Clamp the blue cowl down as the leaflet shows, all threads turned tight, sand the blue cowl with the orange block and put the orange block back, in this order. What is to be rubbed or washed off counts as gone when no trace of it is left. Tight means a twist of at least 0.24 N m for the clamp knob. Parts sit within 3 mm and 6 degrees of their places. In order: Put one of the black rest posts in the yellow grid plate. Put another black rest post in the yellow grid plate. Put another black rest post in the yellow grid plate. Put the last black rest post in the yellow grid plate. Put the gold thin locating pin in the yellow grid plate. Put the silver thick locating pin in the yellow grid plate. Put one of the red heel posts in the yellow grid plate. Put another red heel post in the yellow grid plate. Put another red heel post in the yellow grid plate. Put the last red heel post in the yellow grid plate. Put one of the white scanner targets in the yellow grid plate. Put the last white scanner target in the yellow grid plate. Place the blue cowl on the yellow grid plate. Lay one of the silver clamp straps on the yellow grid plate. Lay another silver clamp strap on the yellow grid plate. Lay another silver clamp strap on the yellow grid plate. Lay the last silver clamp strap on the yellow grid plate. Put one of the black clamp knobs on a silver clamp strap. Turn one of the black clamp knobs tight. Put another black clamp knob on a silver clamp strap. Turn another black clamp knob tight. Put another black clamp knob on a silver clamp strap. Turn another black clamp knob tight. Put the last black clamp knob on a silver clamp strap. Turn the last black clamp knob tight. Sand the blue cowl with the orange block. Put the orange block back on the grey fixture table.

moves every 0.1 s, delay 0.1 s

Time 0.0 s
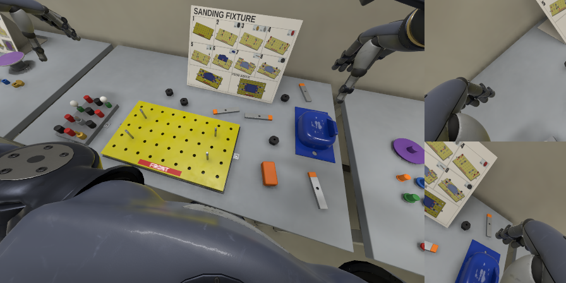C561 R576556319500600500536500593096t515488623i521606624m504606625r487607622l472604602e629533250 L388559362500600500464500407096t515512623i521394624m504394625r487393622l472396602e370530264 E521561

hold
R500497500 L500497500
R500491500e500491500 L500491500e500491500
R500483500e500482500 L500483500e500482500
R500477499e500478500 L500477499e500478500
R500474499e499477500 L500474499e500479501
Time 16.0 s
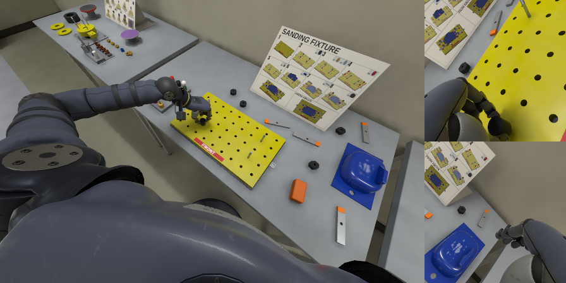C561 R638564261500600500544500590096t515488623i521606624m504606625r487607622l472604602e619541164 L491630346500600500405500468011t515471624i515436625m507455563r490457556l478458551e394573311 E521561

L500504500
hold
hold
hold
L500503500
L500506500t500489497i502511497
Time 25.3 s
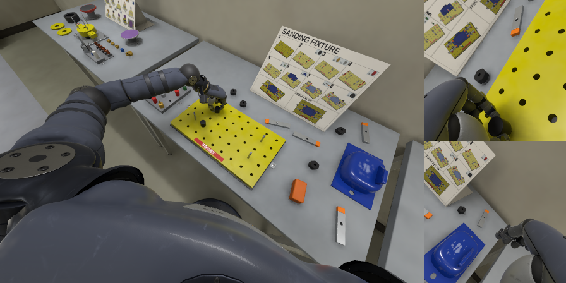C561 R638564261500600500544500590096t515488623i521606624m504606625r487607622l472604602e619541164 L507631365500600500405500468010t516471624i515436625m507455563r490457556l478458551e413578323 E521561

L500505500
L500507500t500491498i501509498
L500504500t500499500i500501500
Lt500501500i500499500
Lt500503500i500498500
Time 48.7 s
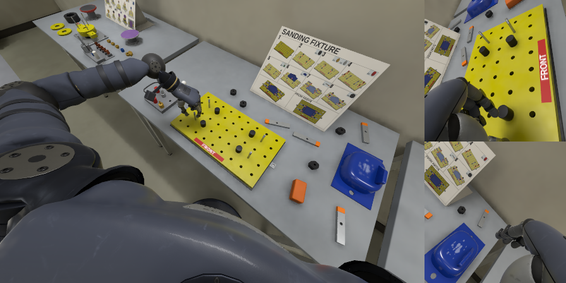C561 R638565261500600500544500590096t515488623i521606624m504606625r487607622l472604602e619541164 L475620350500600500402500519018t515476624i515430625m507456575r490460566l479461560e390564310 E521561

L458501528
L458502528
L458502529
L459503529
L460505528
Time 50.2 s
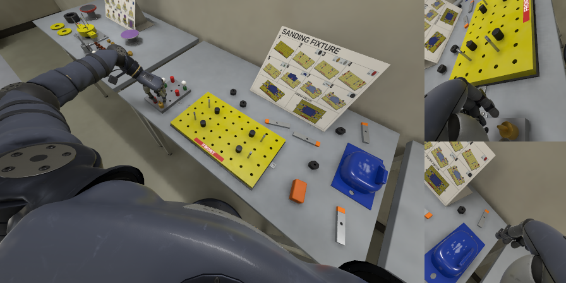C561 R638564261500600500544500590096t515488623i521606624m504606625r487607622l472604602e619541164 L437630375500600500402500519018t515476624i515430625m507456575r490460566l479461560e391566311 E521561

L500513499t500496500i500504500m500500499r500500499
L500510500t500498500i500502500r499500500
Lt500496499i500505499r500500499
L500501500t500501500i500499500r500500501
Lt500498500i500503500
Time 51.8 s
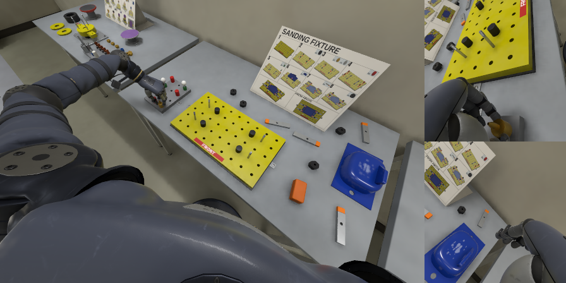C561 R638564261500600500544500590096t515488623i521606624m504606625r487607622l472604602e619541163 L438629375500600500402500519009t515471624i516438625m507456570r490460561l479460555e391566310 E521561

L532483490i502515495m500500497r500500497l500500498
L542489487
L546492486m500500497r500499497l500500498e504500504
L547494485e506500506
L546495485m500500497l500499499e509501509
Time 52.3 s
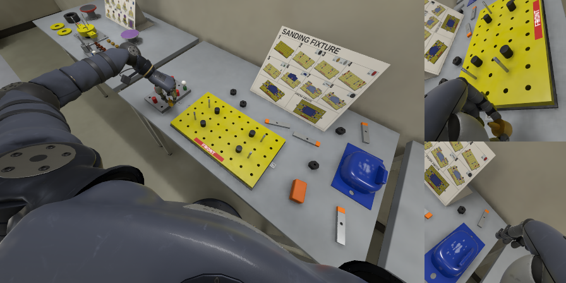C561 R638564261500600500544500590096t515488623i521606624m504606625r487607622l472604602e619541164 L460623368500600500402499519009t515471624i516437625m507456565r490459558l479460552e392565312 E521561

L546496485e512505510
L546497485m500499498r499499499l500499499e514507511
L546498485e516507512
L546499485e518506513
L545502485r500498499l500499499
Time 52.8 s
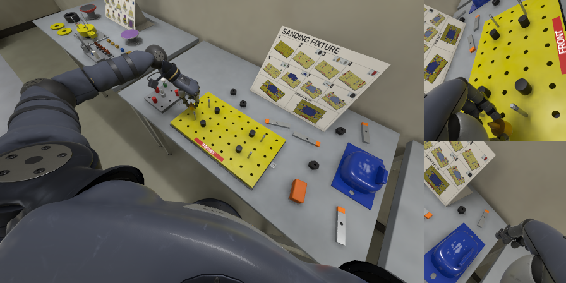C561 R638564261500600500544500590096t515488623i521606624m504606625r487607622l472604602e619541164 L483622360500600500402500519009t515471624i516437625m507455563r490458556l478459551e401568319 E521561

L541505486
L529510491
L515514495
L505510498
hold
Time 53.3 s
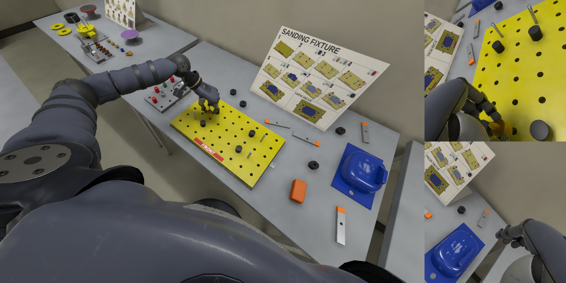C561 R638565261500600500544500590096t515488623i521606624m504606625r487607622l472604602e619541164 L499627355500600500402500519009t515471624i516437625m507455563r490457556l478458550e409573323 E521561

hold
hold
L500500499
L500502499
L500504500
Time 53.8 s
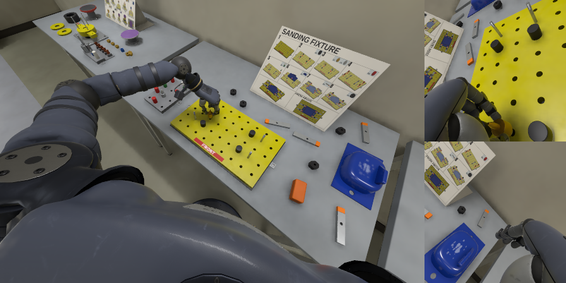C561 R638564261500600500544500590096t515488623i521606624m504606625r487607622l472604602e619541164 L499628355500600500402500519009t515471624i516437625m507455563r490457556l478458550e409573323 E521561

L500505500
L500505500
L500505500t503485496
L500504500
hold
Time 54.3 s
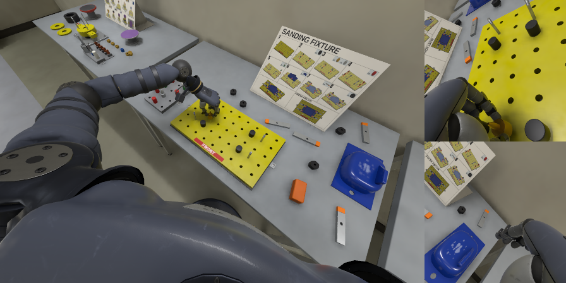C561 R638564261500600500544500590096t515488623i521606624m504606625r487607622l472604602e619541164 L499630355500600500402500519009t517471624i516437625m507455563r490457556l478458550e409574322 E521561

hold
hold
L500503499
L500506500t500489497i501511497
Lt500496499i500504499
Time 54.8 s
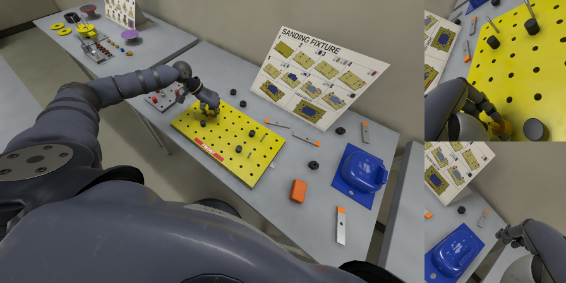C561 R638564261500600500544500590096t515488623i521606624m504606625r487607622l472604602e619541164 L499632355500600500402500519009t517471624i515437625m507455563r490457556l478458550e409575322 E521561

L500501500t500501500i500499500
Lt500502500i500498500
Lt500503500i500497500
Lt500504500i500496500
Lt499505500i500495500m500501505r500502504l500502504
Lt499502500m500502507l501503504
Lt499501500m499502508r500502507l500501504
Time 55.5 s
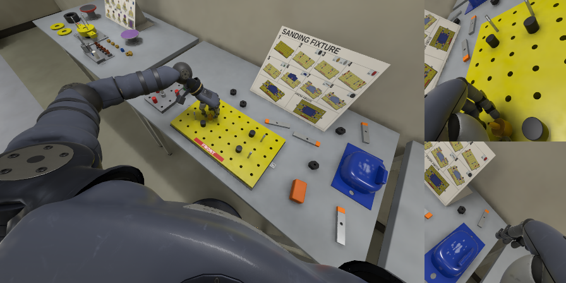C561 R638564261500600500544500590096t515488623i521606624m504606625r487607622l472604602e619541164 L499632355500600500402500519018t516477624i515431626m507457567r490459559l478460553e409575322 E521561

Lm499500506r500500504l500500502
Lt499500500m499499504r500500504l500500502
Lm500500502r500500502
L500499500m500500502r500500502l500500502
Lr500500502
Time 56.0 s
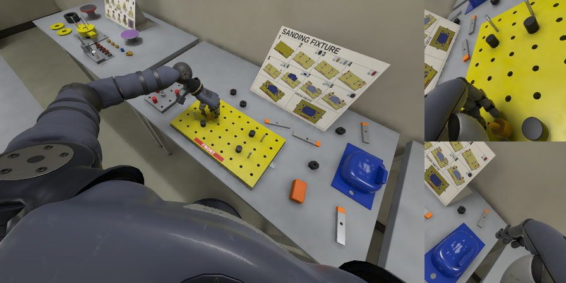C561 R638564261500600500544500590096t515488623i521606624m504606625r487607622l472604602e619541164 L499632355500600500402500519018t515477624i515430626m506457574r490459564l478460557e409575322 E521561

L500497500m500499501l501500502
L500488500r500501501
L500478500r500501501
L498473501l500500501
L493472504
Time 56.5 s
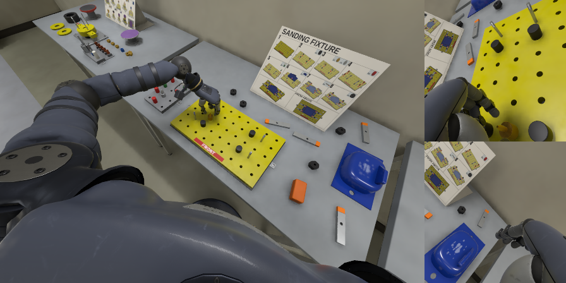C561 R638564261500600500544500590096t515488623i521606624m504606625r487607622l472604602e619541164 L499624355500600500402500519019t515477624i515430626m506456574r490460566l479460558e408572323 E521561

L480477512l500501501
L467483520e486487495
L460490525e486488494
L458494526
L458496526
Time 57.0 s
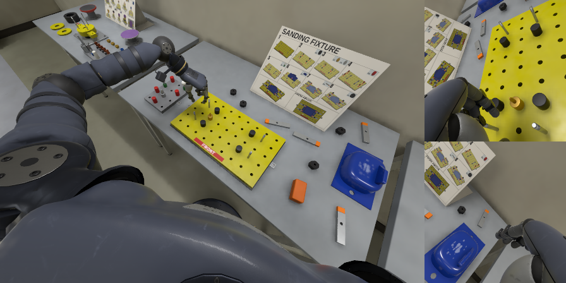C561 R638564261500600500544500590096t515488623i521606624m504606625r487607622l472604602e619541164 L482615366500600500402500519019t515477624i515430626m506456574r490460566l479461559e402566320 E521561

L458498526
L458499527
L457501527
L457502527
L458503526
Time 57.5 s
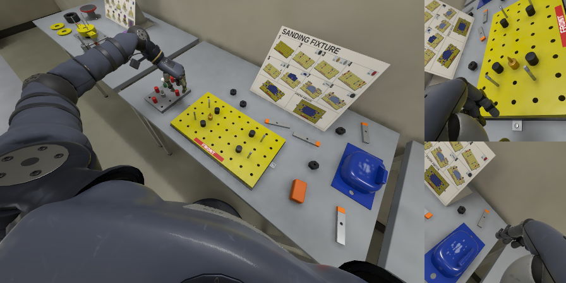C561 R638564261500600500544500590096t515488623i521606624m504606625r487607622l472604602e619541164 L456615382501600500402501519019t515477624i515430626m506456574r490460566l479461559e400565319 E521561

L459505526e509496508
L460509525
L466516522
L474523517
L485525509
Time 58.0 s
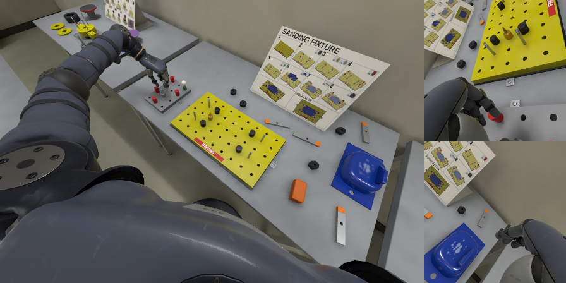C561 R638564261500600500544500590096t515488623i521606624m504606625r487607622l472604602e619541164 L438622393501600500402501519019t515477624i515430626m506456574r490460566l479461559e409566325 E521561

L495522503
L499512500
L500503500
hold
hold
L500507499
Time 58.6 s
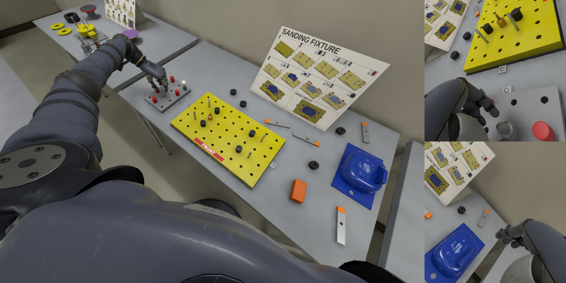C561 R638564261500600500544500590096t515488623i521606624m504606625r487607622l472604602e619541164 L437628394500600500402500519019t515477624i515430626m506456574r490460566l479461559e411568326 E521561

L499513499t500498500i500502500
L499513499t500496500i500505499r500500499
L500510500t500498500i500502500r500499500
Lt500496499i500505499m500500499r500500499
L500501500t500501500i500499500m500500501r500500501
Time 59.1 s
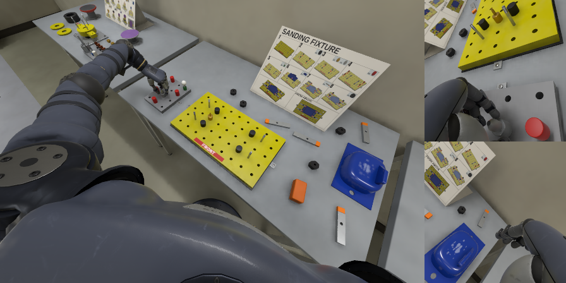C561 R638564261500600500544500590096t515488623i521606624m504606625r487607622l472604602e619541164 L437634394500600500402500519015t515474624i516432625m506456574r490460566l479461559e413570326 E521561

Lm500500501
Lt500498501i500503501m500500501
Li499503500
Lt500496500i500504500r500500499
Lt500495500i500501500
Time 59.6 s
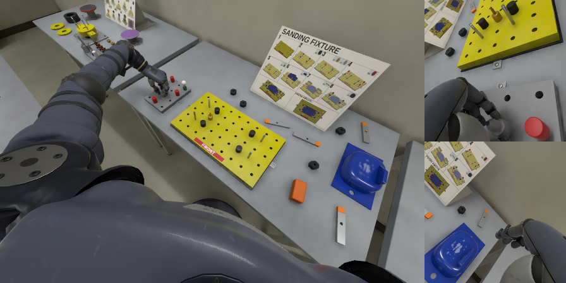C561 R638564261500600500544500590096t515488623i521606624m504606625r487607622l472604602e619541164 L437634394500600500402500519010t515471625i515435626m506456575r490460566l479461559e413570326 E521561

Lt500494498i501507498m500500499
Lt501489497i502513496m500500497r500500497l501499498
Lt501485495i502518494
Li502516495m500500497r500500497l501500497
L501493499m500500497r500500497l500500497
L502483498m500500497r500500497
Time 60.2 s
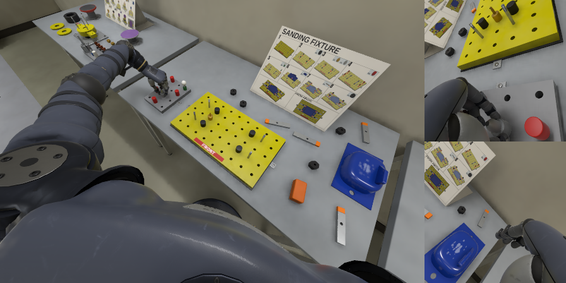C561 R638564261500600500544500590096t515488623i521606624m504606625r487607622l472604602e619541164 L437633394500600500402500519008t515470624i515437625m506456571r490460562l479461556e412570326 E521561

L510478493m500500497r500500497l500500498
L524481483m500500497r500500497l501499498e475493486
L535486475
L540490471m500500497r500499497l500499498
L541492471
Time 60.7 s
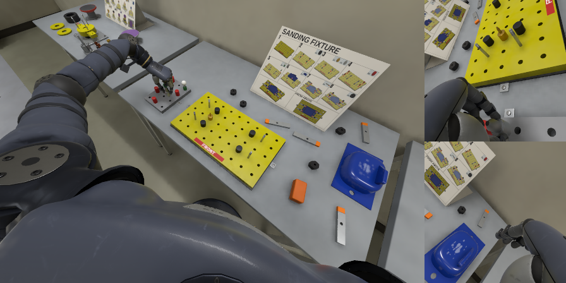C561 R638564261500600500544500590096t515488623i521606624m504606625r487607622l472604602e619541164 L453623382499600500402499519008t515470624i515437625m507456566r490460558l479459553e401567319 E521561

L541494471m500500497l500499498
L542495471
L541495470m500499498r499499499l500499499e497498498
L541495470e500498501
L542494471e504501503
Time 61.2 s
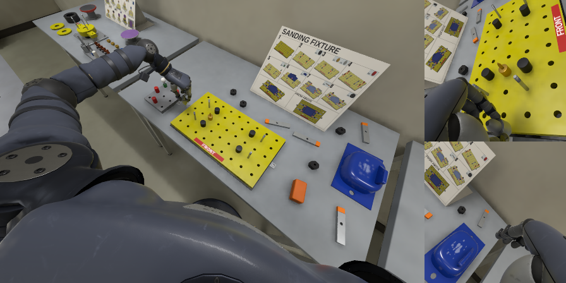C561 R638564261500600500544500590096t515488623i521606624m504606625r487607622l472604602e619541164 L476621366499600500402499519009t515470624i515437625m507455563r490459556l478458551e398567317 E521561

L542496471r500498499e507503505
L541496471e509503506
L541496471e512504508
L541495471e515504510
L541496471
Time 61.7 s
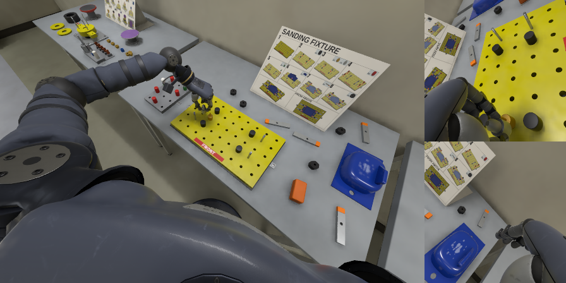C561 R638564261500600500544500590096t515488623i521606624m504606625r487607622l472604602e619541164 L499619350500600500402500519009t515470624i515437625m507455563r490457556l478458551e405569321 E521561

L541497471
L541498471
L541499470
L542499470
L542500471e533506512
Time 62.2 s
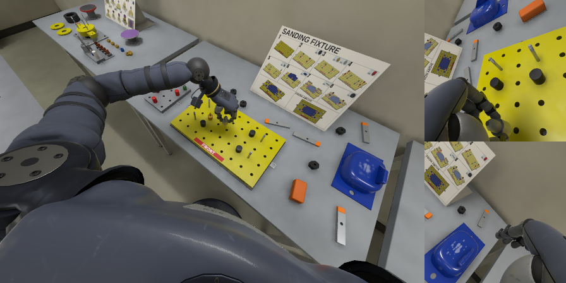C561 R638564261500600500544500590096t515488623i521606624m504606625r487607622l472604602e619541164 L520618335500600500402500519009t515470624i515437625m507455563r490457556l478458551e419573328 E521561

L540504472e534507510
L538510473e534510507
L529516479
L515520489
L504518496
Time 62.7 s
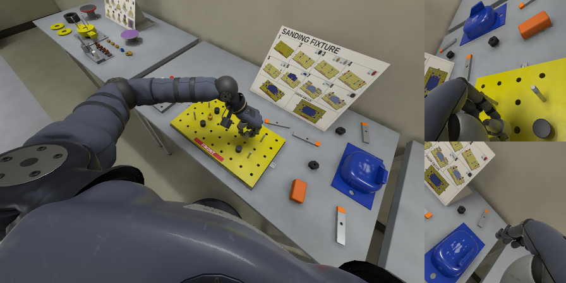C561 R638565261500600500544500590096t515488623i521606624m504606625r487607622l472604602e619541164 L537625323499600500402499519009t515470624i515437625m507455563r490457556l478458551e434579331 E521561

hold
L499501500
hold
hold
L500500500
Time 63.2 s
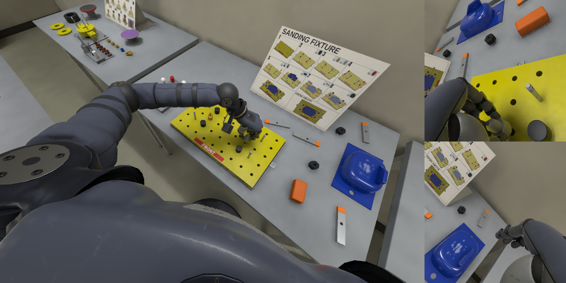C561 R638564261500600500544500590096t515488623i521606624m504606625r487607622l472604602e619541164 L537627322500600500402500519009t515470624i515437625m507455563r490457556l478458551e434580330 E521561

L500502500
L500504499
L500505499
L500506500
L499505500
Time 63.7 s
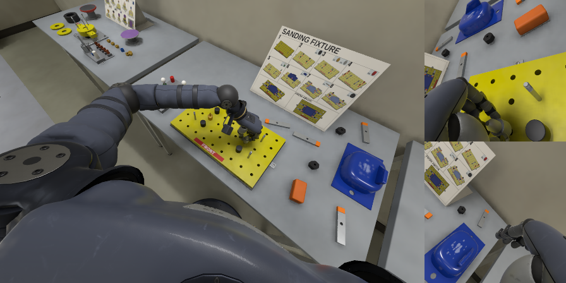C561 R638564261500600500544500590096t515488623i521606624m504606625r487607622l472604602e619541164 L537630322500600500402500519009t515470624i515437625m507455563r490457556l478458551e435581330 E521561

L499503500
L500501500
hold
hold
L500503500
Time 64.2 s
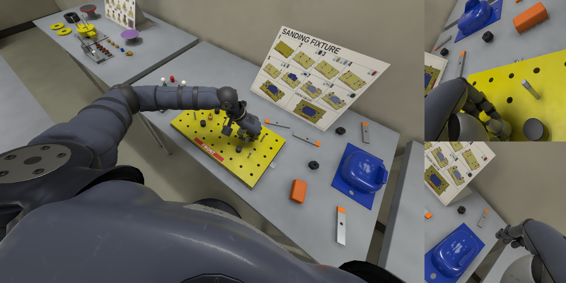C561 R638564261500600500544500590096t515488623i521606624m504606625r487607622l472604602e619541164 L537630322500600500402500519009t515470624i515437625m507455563r490457556l478458551e434582330 E521561

L500506500t501489497i502511497
L500505500t500496499i500504499
Lt500501500i500499500
Lt500502500i500498500
Lt500503500i500497500
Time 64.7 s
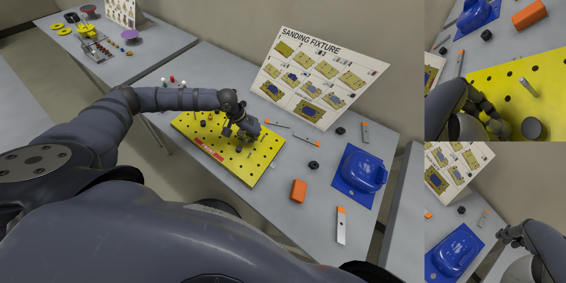C561 R638564261500600500544500590096t515488623i521606624m504606625r487607622l472604602e619541164 L537632322500600500402500519012t515472624i515435625m507455563r490457556l478458551e435582329 E521561

Lt500504500i500496500
Lt500504500i500496500m500501505r500502504l501502502
Li500497500m500502507l501503503
Lm500502508r500502507l501502505
Li500499500m500500506l500501504
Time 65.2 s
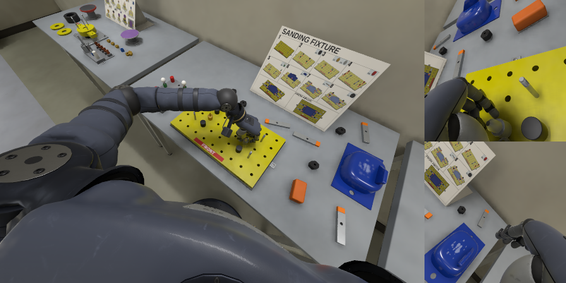C561 R638564261500600500544500590096t515488623i521606624m504606625r487607622l472604602e619541164 L537632322500600500402500519018t515476624i515430625m507457571r490459561l479461555e435583329 E521561

hold
Lr500500502l500500502
L500499500m500500502r500500502
Lr500500502l500500502
L500496500t500499500r500500502l500500502
L499487500t500495499i500505499m500500499r500500501l500500501
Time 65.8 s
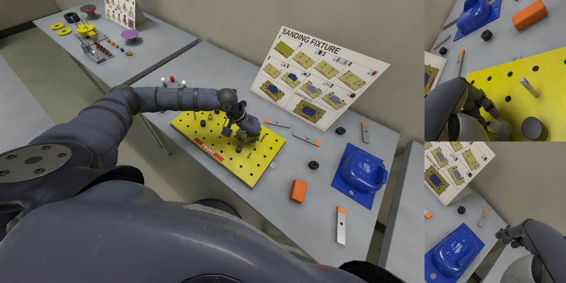C561 R638564261500600500544500590096t515488623i521606624m504606625r487607622l472604602e619541164 L537631322500600500402500519018t515476624i515430625m507457574r490460565l478461559e435582329 E521561

L499477500t500499500i499500500m500499500r500500501
L495472503i499500500l501500500
L488473506i500499501
L474480514
L461488522t500501500
